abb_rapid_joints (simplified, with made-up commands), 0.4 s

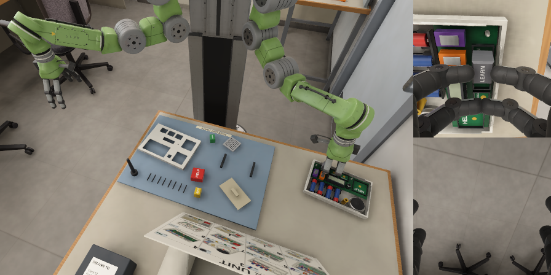R joints 52 -17 95 39 111 158 53, 335 -521 947, 0 0 -100, 99 11 0, 126, tips 18 -74 147, 18 74 147, -18 74 147, -18 -74 147. L joints 36 -14 68 55 39 -128 -10, 426 487 844, 4 17 -98, -95 30 1, 14, tips 18 15 131, 18 -15 131, -18 -6 130, -18 6 130. Torso joints 669. Base. Camera 922 140 1579, -59 -12 -80, -19 98 0
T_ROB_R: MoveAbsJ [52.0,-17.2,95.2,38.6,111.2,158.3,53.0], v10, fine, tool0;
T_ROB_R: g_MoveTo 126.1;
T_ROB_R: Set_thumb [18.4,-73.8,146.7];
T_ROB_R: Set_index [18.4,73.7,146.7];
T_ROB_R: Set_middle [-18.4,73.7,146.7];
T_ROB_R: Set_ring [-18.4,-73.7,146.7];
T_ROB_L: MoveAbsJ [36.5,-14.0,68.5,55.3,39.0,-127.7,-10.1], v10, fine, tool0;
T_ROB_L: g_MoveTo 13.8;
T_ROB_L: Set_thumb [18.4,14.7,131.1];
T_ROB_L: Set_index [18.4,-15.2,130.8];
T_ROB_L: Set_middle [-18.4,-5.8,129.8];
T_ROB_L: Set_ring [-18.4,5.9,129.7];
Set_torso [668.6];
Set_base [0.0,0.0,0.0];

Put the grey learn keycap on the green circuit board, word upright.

T_ROB_R: Set_middle [-18.4,73.6,146.7];
T_ROB_L: MoveAbsJ [36.3,-13.8,67.2,55.1,37.8,-126.2,-10.3], v30, fine, tool0;
T_ROB_L: g_MoveTo 0.0;
T_ROB_L: Set_thumb [18.4,12.6,130.0];
T_ROB_L: Set_index [18.4,-12.2,129.9];
T_ROB_L: Set_middle [-18.4,-3.8,128.7];
T_ROB_L: Set_ring [-18.4,3.9,128.7];
Set_base [0.0,-0.1,0.0];
